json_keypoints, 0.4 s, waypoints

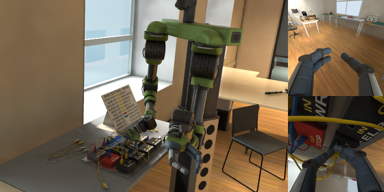R 285 -119 68, 48 32 -82, -79 56 -24, 2, tips 0 -11 145, 12 2 142, -12 14 147. L 467 636 427, 16 93 -35, 98 -20 -8, 24, tips 0 21 145, 12 -20 147, -12 -20 146. Base. Camera 1066 1283 927, -50 -81 -29, -86 51 7
{"right": {"points": [227.9, -156.9, 166.9, 293.7, -124.9, 71.1, 276.1, -112.4, 65.8], "thumb": [0.0, -11.4, 144.7], "index": [11.5, 2.4, 142.4], "middle": [-11.5, 13.7, 146.6]}, "left": {"points": [448.0, 524.6, 468.3, 488.5, 631.2, 425.1, 445.4, 639.9, 428.7], "thumb": [0.0, 21.2, 145.4], "index": [11.5, -20.3, 146.8], "middle": [-11.5, -19.8, 146.3]}, "base": [0.0, 0.0, 0.000]}

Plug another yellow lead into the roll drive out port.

{"right": {"points": [228.8, -156.5, 162.8, 293.7, -123.8, 66.7, 277.8, -112.5, 61.9], "thumb": [0.0, 4.6, 136.7], "index": [11.5, -2.7, 140.0], "middle": [-11.5, -6.5, 137.1]}, "left": {"points": [448.2, 524.5, 468.3, 488.6, 631.1, 425.0, 445.5, 639.8, 428.6], "thumb": [0.0, 21.8, 145.3], "index": [11.5, -20.7, 146.6], "middle": [-11.5, -20.5, 147.0]}}
